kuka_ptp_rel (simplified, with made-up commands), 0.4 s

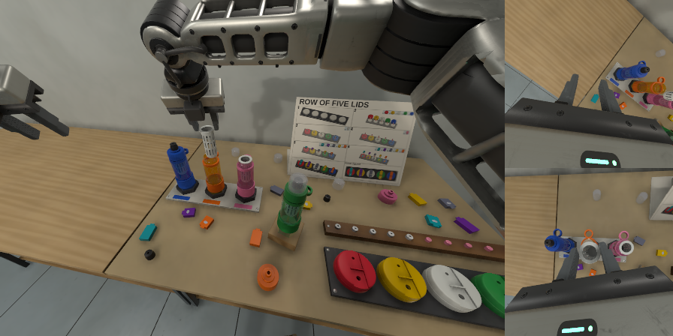R joints 115 -1 -100 74 -92 80 76, 529 72 1077, 50 -1 -87, 0 -100 1, 39. L joints 114 74 -87 111 -96 92 46, 459 365 1112, 49 9 -87, 18 -98 0, 39. Torso joints 384. Base. Head -5 40. Camera 125 -8 1267, 76 -7 -64, -9 -100 0

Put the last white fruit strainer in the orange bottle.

R: PTP_REL {A1 -0.31, A2 -0.42, A3 -0.22, A4 -0.28, A5 -0.21, A6 -0.24, A7 0.19}
R: GRIP(33.6)
L: PTP_REL {A1 -0.02, A2 0.08, A3 0.00, A4 -0.02, A5 0.01, A6 -0.05, A7 -0.07}
